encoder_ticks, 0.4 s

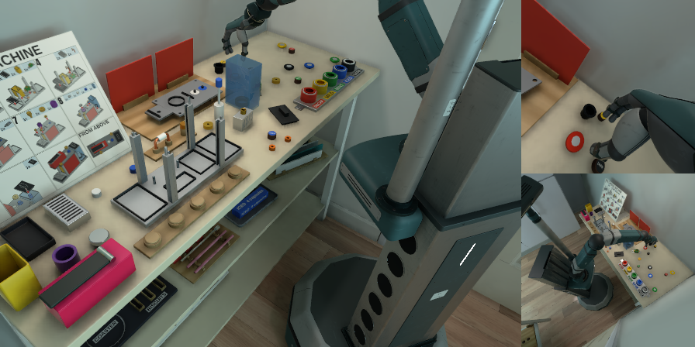R joints -26 37 80 26 0, 664 315 916, 0 0 -100, 90 45 0, 51, tips 15 14 124, 24 79 125, 7 80 125. Torso joints 525. Base. Camera -496 670 1471, 69 -29 -66, -33 -94 7
1749,2475,2958,2339,2046,51,15,14,124,24,79,125,7,80,125,525,0,0,2048

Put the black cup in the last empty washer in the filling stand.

1718,2575,2818,2373,2048,51,15,13,124,24,79,125,6,80,125,525,0,0,2048
